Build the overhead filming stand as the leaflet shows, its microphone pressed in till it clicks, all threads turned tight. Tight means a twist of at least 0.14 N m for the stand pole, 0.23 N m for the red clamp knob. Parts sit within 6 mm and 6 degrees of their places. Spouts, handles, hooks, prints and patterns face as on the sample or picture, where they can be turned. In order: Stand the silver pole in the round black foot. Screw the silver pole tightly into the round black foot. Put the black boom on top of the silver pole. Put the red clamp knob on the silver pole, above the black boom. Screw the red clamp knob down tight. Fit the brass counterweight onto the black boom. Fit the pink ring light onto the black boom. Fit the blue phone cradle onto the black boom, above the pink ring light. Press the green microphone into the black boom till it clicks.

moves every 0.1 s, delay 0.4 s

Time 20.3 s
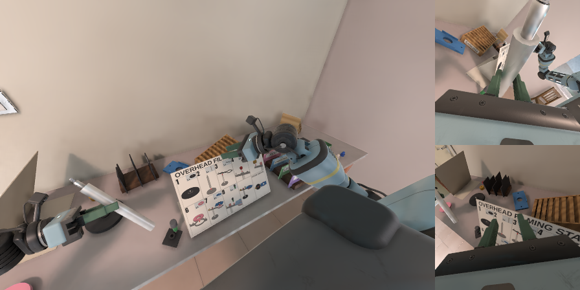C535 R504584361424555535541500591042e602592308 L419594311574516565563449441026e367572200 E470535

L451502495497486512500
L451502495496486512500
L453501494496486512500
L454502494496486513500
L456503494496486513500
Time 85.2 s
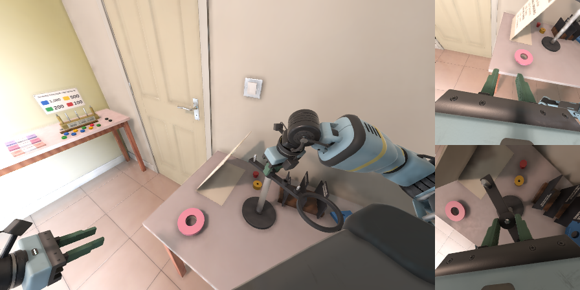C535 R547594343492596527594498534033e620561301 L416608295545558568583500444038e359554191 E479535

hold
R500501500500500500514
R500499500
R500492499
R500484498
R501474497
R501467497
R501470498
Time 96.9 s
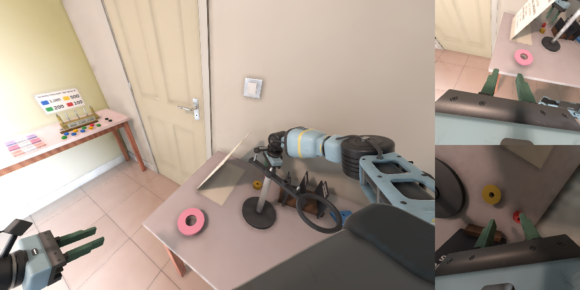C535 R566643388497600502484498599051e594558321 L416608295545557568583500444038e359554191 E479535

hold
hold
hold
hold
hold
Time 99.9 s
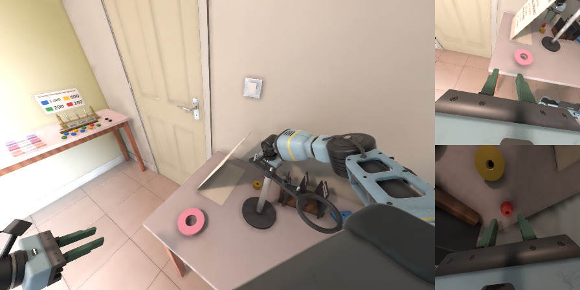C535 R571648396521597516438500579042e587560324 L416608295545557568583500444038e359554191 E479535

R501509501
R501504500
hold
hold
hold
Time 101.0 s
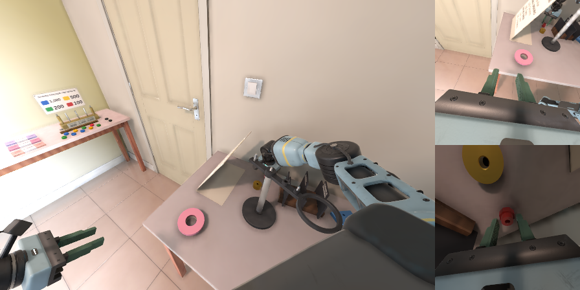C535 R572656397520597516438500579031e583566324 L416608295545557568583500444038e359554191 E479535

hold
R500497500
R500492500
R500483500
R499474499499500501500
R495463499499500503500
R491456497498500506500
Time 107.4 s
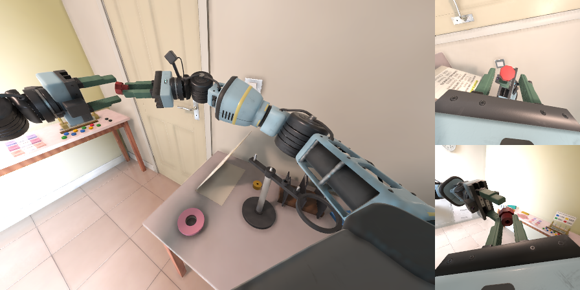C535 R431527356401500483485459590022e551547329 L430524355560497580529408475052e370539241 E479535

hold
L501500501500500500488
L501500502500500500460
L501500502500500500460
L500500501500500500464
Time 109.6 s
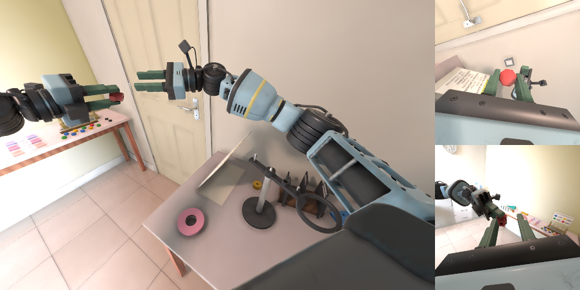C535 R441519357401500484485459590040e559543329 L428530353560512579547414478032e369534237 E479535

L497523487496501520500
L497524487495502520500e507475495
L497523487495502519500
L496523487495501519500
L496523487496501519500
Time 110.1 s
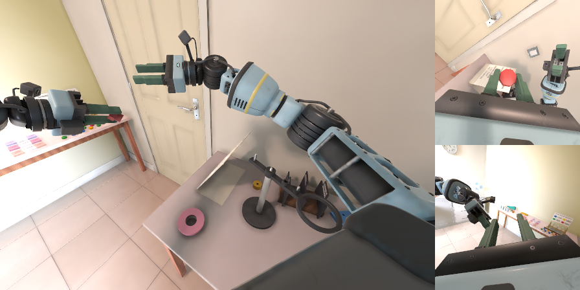C535 R441517357401500484485459590040e559542329 L426543346552539576573434483032e369522232 E479535

L495523487496501519500
L495523487495501519500e508487501
L496523487495501519500e505494503
L496522488496501519500e502501504
L496521489496501518500e500504505
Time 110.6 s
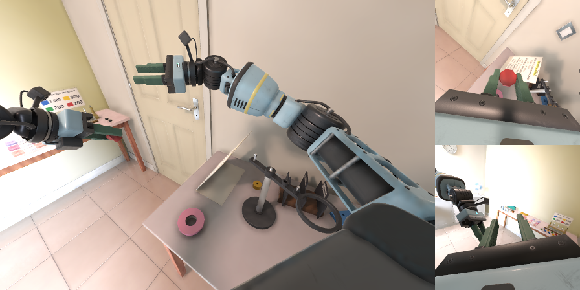C535 R441517357401500484485459590040e559542329 L424556339536561571592463485032e374510230 E479535

L496517490496501516500e500504505
L497512492497501511500e501502504
L498508495498501507500e499502501
hold
L500502499500500501500
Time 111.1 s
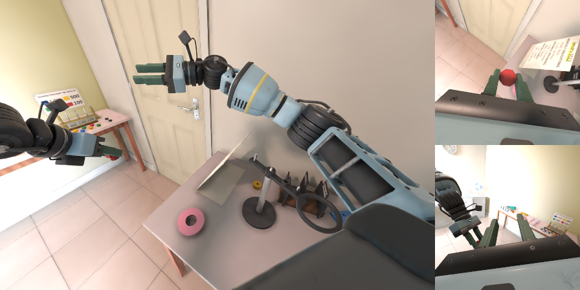C535 R441517357401500484485459590040e559542329 L421567333514575565599494485032e375510232 E479535

L500499500
hold
hold
B499497494
B497492485
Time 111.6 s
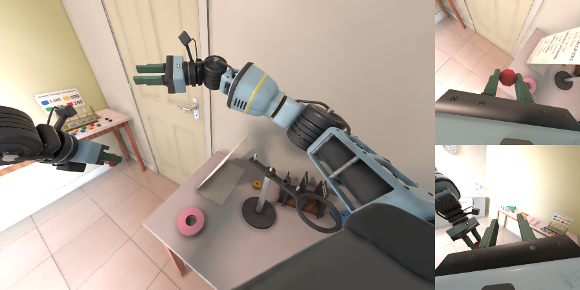C535 R441517358401500484485459590040e559542329 L421570331510577564599500485032e375510233 E479535

B495486474
B492480464
B490475454
B489472446
B487469440
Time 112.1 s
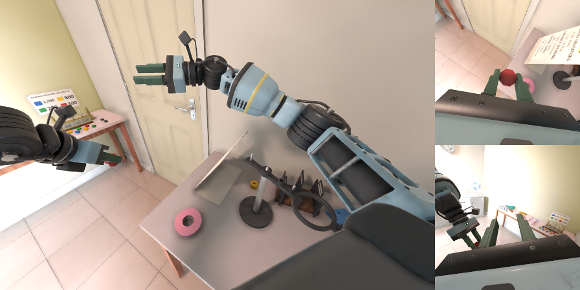C535 R441517358401501484485459590040e559542329 L421570332510577564599500485032e376511233 E479535

B486467436
B485465433
B485464432
B485465433
B486467436
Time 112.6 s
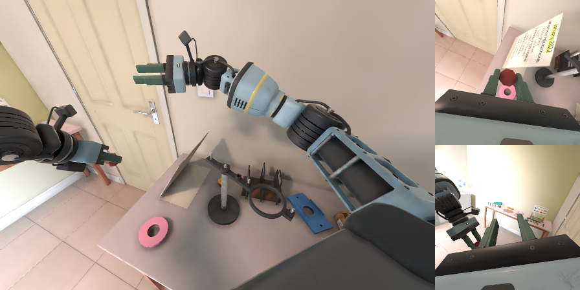C535 R441517358401500484485459590040e559542329 L421570331510577563599500485032e375511233 E479535

B488469441
B489472446
B490476454
R499500500 B492481464
B495486474
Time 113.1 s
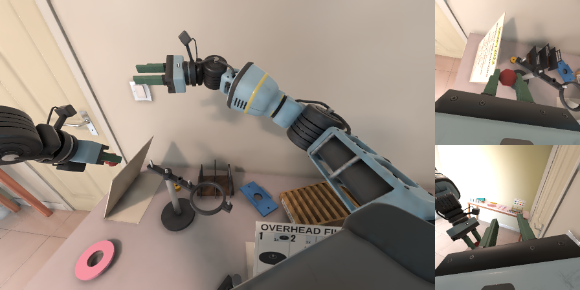C535 R441517358401500484485459590040e558542329 L421569331510577563599500485032e375510233 E479535

B497492484
hold
hold
hold
hold
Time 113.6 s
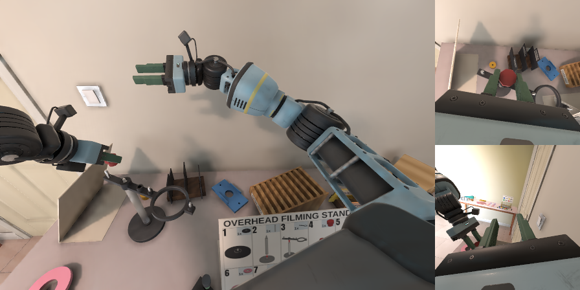C535 R441517358401500484485459590040e558542329 L420569331509577564599500485032e374510233 E479535

hold
hold
hold
hold
L500510500
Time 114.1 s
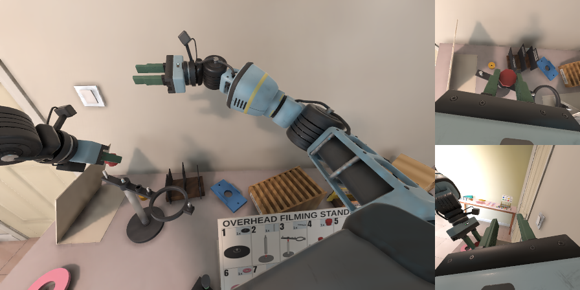C535 R441517358401500484485459590040e558542329 L421570331510577564599500485032e375511233 E479535

L500519500
L499524500
L499521500
L500514499
hold
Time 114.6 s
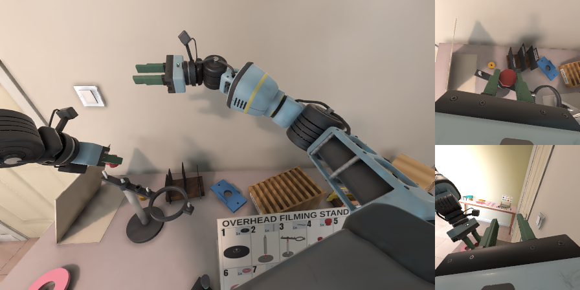C535 R441517358401500484485459590040e558542329 L421574332510577564599500485032e374512234 E479535

L500501500
hold
hold
hold
L500499500
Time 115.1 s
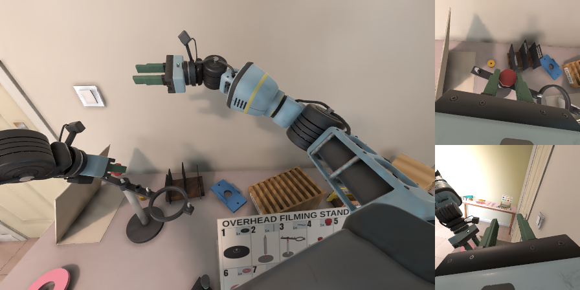C535 R441517358401500484485459590040e558542329 L420580331510576564599500485032e374515236 E479535

hold
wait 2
L501505499
L502510498501500499500
L501511498e495511500
L500508498e495512500
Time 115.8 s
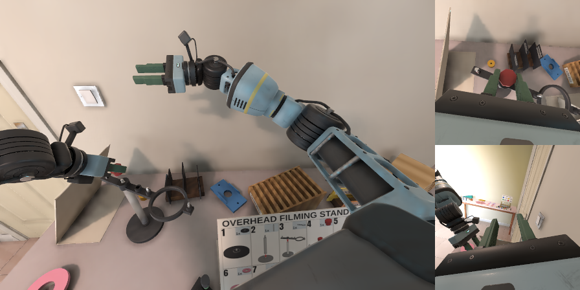C535 R441517358401500484485459590040e558542329 L420580332510577564599500485032e374515236 E479535

L500505499e497507500
Le499504501
hold
hold
hold
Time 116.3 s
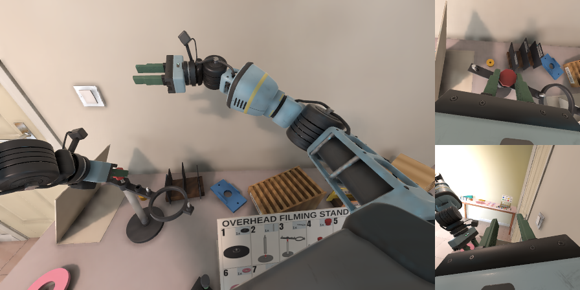C535 R441517358401500484485459590040e558542329 L421584331510576564599499485032e372519236 E479535

L500501500
L500502500
L500504500
L500505500
L500505500
L500505500
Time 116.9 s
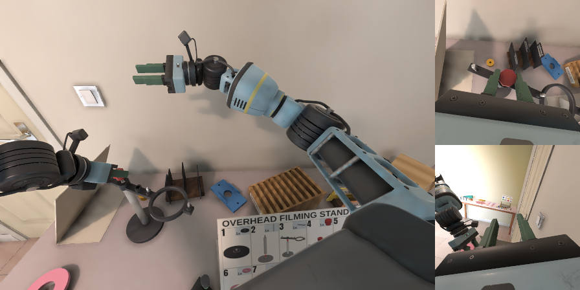C535 R441517358401500484485459590040e558542329 L421584331510576564599499485032e372520236 E479535

L500505500
L500505500
L500503500
hold
hold
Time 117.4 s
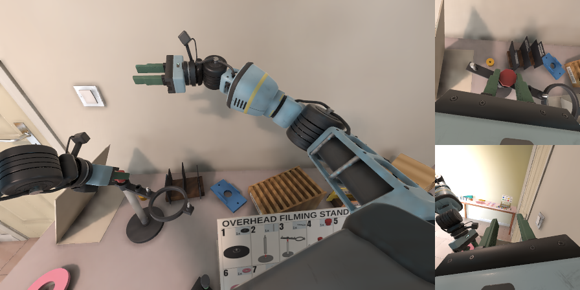C535 R441517358401500484485459590040e558542329 L421587331510576564599499485032e372521237 E479535

L500501500500500500513
L500500500
L500499500498500500500
L500498499496500501500
L499498499492500502500
L499499499487500502500
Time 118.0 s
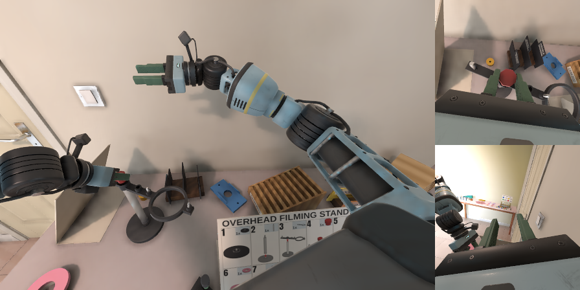C535 R441517358401500484485459590040e558542329 L421588331510576564599499485045e372522237 E479535

L500500499484500503500
L500501499482500503500e517490519
L500501499482500503500
L500500499482500503500
L500501498481500503500
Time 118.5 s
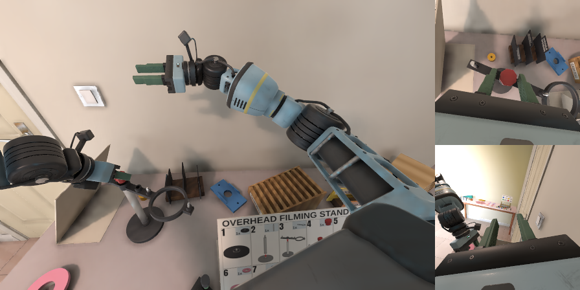C535 R441517358401500484485459590040e558542329 L420587330508585552599500485045e376518241 E479535

L500500499482500503500
L500501499483500502500
L500500499485500502500
L500500498490500502500
L500499499494496501500
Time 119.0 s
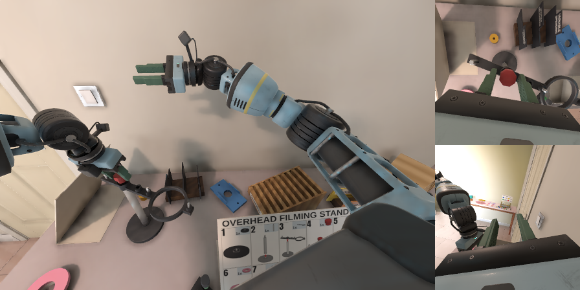C535 R441517358401500484485459590040e558542329 L420587330504597524599500485045e383516250 E479535

L500499500497478500500
L500500500499459500500e507492502
L500500500500449500500
L500500500500447500500
L499500500500447500500
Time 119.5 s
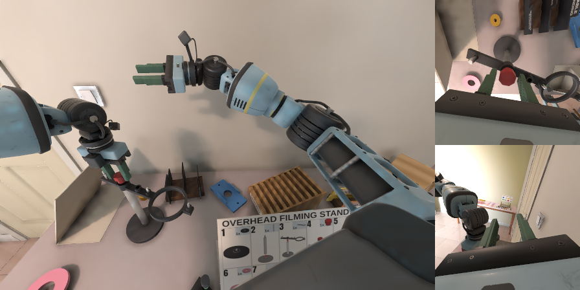C535 R441517358401500484485459590040e558542329 L421587329501600501600499491045e391517259 E479535

L499500500500447500500e509488500
L500500500500447500500
L501499500500447500500
L500500500500448500500e505495501
L500500501500449500500e502498500
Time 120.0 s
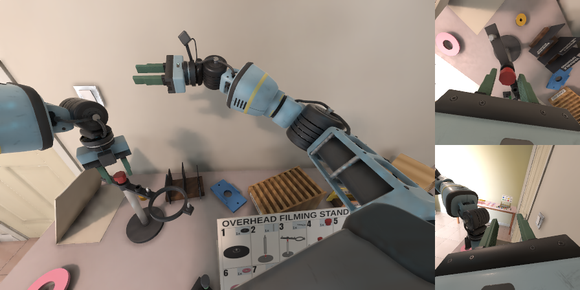C535 R441517358401500484485459590040e558542329 L420587329500600500567499575045e395512259 E479535

L500501500500450500500e495506500
L500500500500452500500e494507500
L499500500500467500500
L499500500500486500500
L500499500500496500500
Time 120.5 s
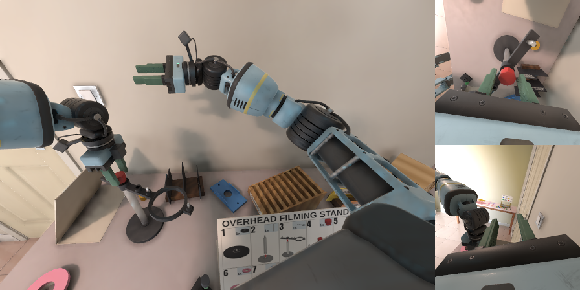C535 R441517358401500484485459590040e558542329 L421587329500600500477500597045e397510259 E479535

hold
hold
hold
hold
L500500500500500500494
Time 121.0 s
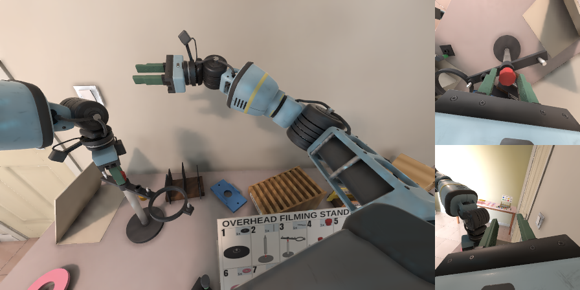C535 R441517357401500484485459590040e558542329 L420587329500600500440500580045e396510259 E479535

hold
L500501500500500500493
hold
L499501500500500500493
hold
L500501500500500500493
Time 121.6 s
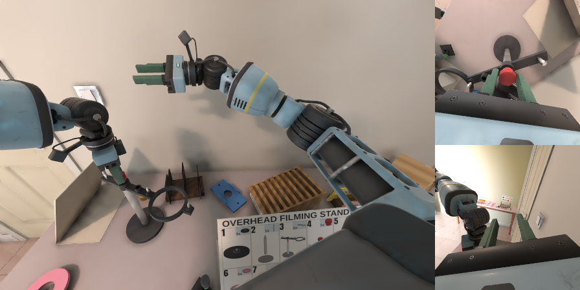C535 R441517358401500484485459590040e558542329 L421587329500600500441500580034e396510259 E479535

L500501500500503500504
L500501500500521500500
L499501500500541500500
L499501500500551500500
L500501500500552500500
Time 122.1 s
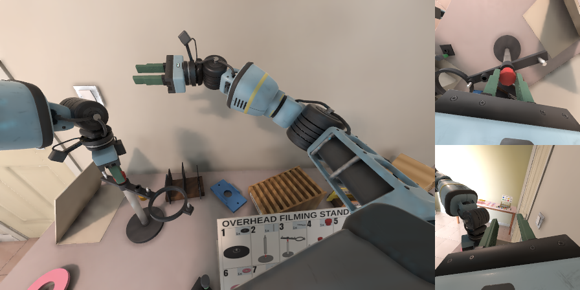C535 R441517358401500484485459590040e558542329 L421587329500600500442500581033e396510259 E479535

L500501500500552500500
L499501500500552500500
L500501500500552500500
L500501500500553501500
L499501500500553501500e497507501
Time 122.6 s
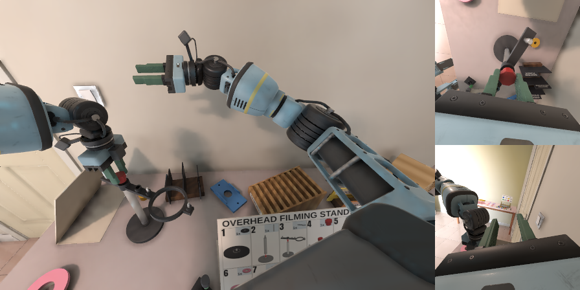C535 R441517357401500484485459590040e558542329 L421587329500600501524499597033e392516259 E479535

L499501500500552500500
L500501500500552500500
L500501500500552501500
L500501500500553501500
L499501500500552500500e498505500
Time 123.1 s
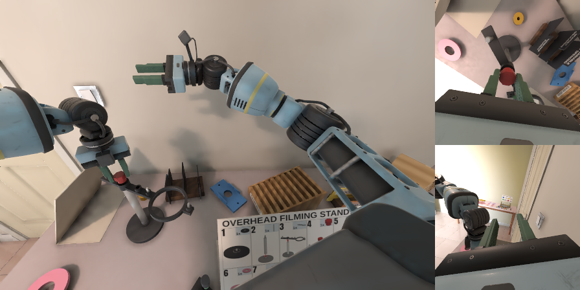C535 R441517358401500484485459590040e558542329 L420587329501600500594499535033e389521259 E479535

L499501500500553500500
L500501500500552501500
L500501500500552500500
L499501500500552500500
L500501500501553500500
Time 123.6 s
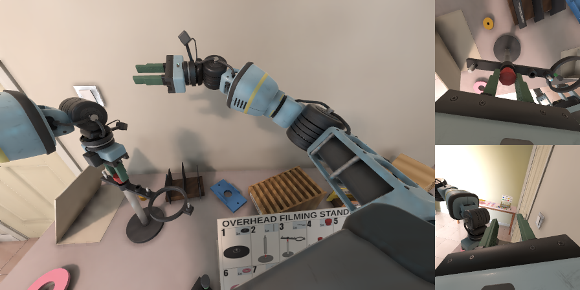C535 R441517358401500484485459590040e558542329 L420587329501600500582499443033e388525259 E479535

L500501500501553500500e498503500
L500501500501552500500
L500501500501552500500
L499501500500552500500
L499501500500553500500
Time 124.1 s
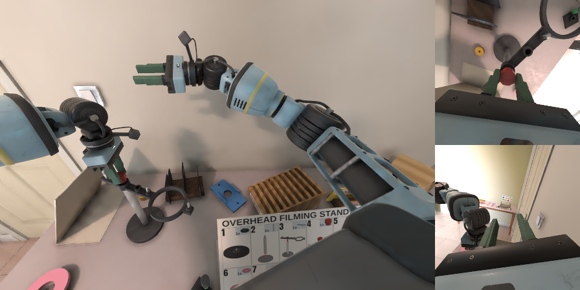C535 R441517358401500484485459590040e558542329 L420587329501600500500500400033e387528260 E479535

L500501500501552500500e499504500
L500501500501552500500
L500501500500552500500
L500501500500549500500
L500501500500531500500
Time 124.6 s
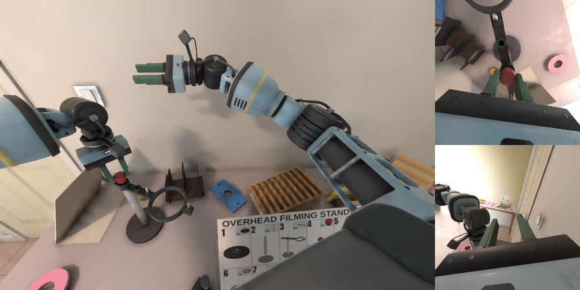C535 R441517358401500484485459590040e558542329 L420587329500600500418500443033e386531260 E479535

L500501500500511499500
hold
hold
L500501500500500500510
L500501500500497500509
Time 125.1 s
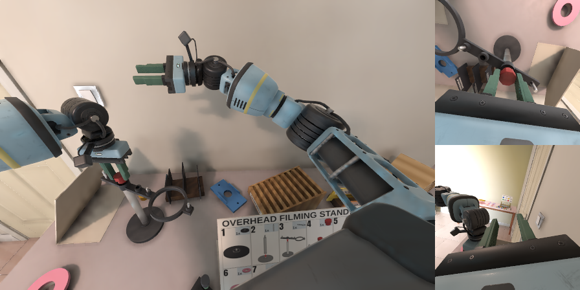C535 R441517358401500484485459590040e558542329 L420587329500600500400500505033e386533260 E479535

L500501500500478499500e500496499
L500500500500458499500
L500499500500449500500
L500500500500447500500
L500500500500447500500
L500500500500447500500e501493499
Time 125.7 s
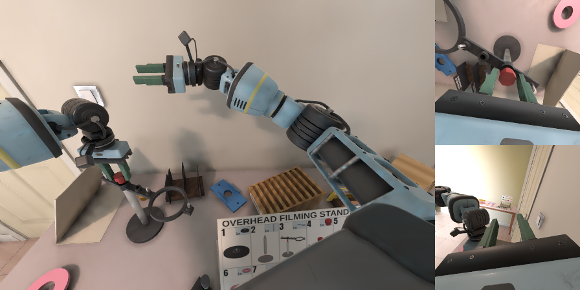C535 R441517358401500484485459590040e558542329 L420588329500600500401500484042e386532260 E479535

L500500500500447500500
L500500500500447500500
L501500500500447500500
L500500500500447500500e502492499
L500500500500447500500
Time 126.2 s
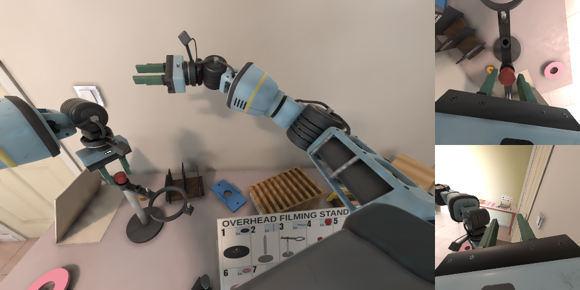C535 R441517358401500484485459590040e558542329 L420587329500600500458500409042e387529260 E479535

L500499500500447500500
L500500500500447500500
L500500500500447500500
L500500500500447500500e503491499
L500500501500447500500
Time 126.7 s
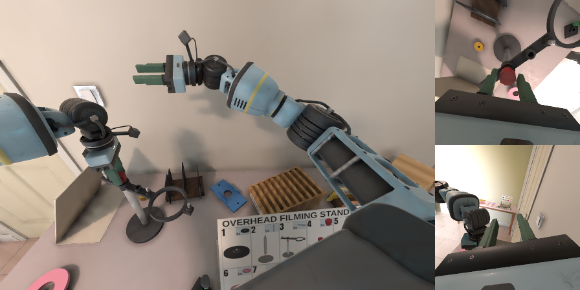C535 R441517357401500484485459590040e558542329 L420587329500600500552500415042e388526259 E479535

L500500500500447500500
L500500500500447500500
L500500500500447500500
L500500500500447500500e506489500
L500500500500447500500
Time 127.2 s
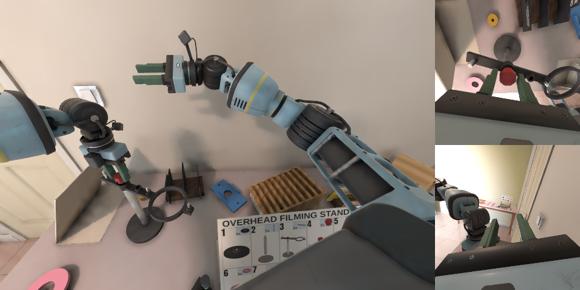C535 R441517358401500484485459590040e558542329 L420587329501600500600499496042e389522259 E479535

L500499500500447500500
L500500500500447500500
L500500500500446500500
L500500500500447500500
L500500500500447500500e509488501
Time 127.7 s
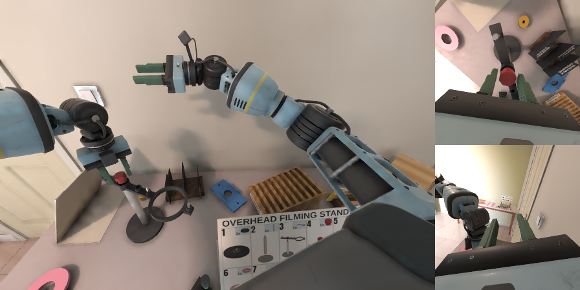C535 R441517358401500484485459590040e558542329 L420588329500600500559499580042e391518259 E479535

L500500500500447500500
L500499500500451500500
L500499500500469500500
L500500500500488500500
hold
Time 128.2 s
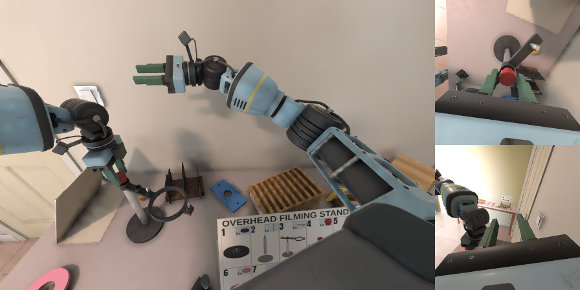C535 R441517358401500484485459590040e558542329 L420588329500600500466500594042e395512259 E479535

L500500500500500500493
hold
hold
L500500500500501500493
hold
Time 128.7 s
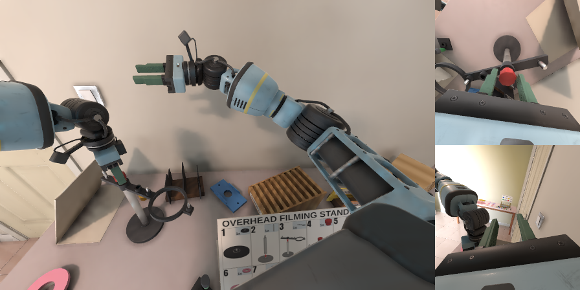C535 R441517358401500484485459590040e558542329 L420587329500600500433500574042e396511259 E479535

hold
L499500500500503500500
L500500500500522500493
L500500500500543500504
L500500500500552500500
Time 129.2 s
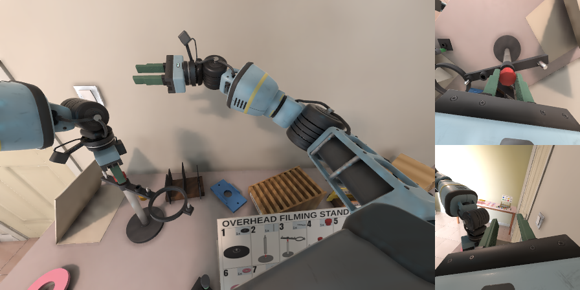C535 R441517358401500484485459590040e558542329 L421587329500600500434500575033e396511259 E479535

L500501500500554500500
L500501500500554500500
L500501500500554500500
L500501500500555500500e496507501
L500501500500554500500
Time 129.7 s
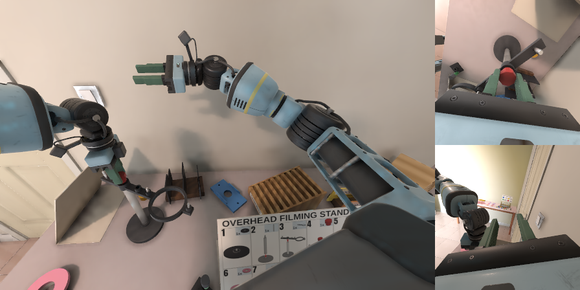C535 R441517358401500484485459590040e558542329 L420587329500600500479500598033e394514259 E479535

L500501500500554501500
L500501500500555500500
L499501500500555500500
L500501500500555501500
L500501500500554501500e499505500
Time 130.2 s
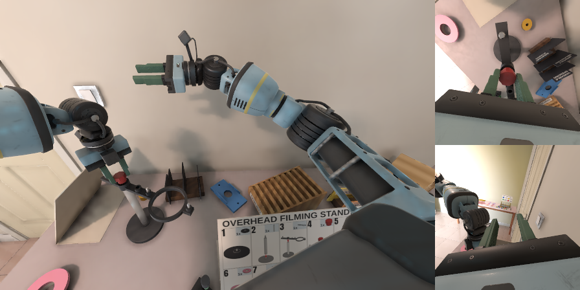C535 R441517357401500484485459590040e559542329 L421587329500600501578499563033e390520259 E479535

L499501500500554500500
L500501500500555500500
L500501500500554501500
L500501500501554501500
L499501500500555500500
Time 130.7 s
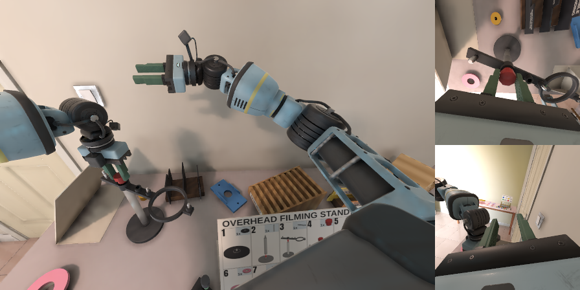C535 R441517358401500484485459590040e558542329 L420588329501600500594499467033e388524259 E479535

L500501500500555500500e499504500
L500501500501554500500
L500501500501555500500
L500501500501555500500
L500501500501555500500
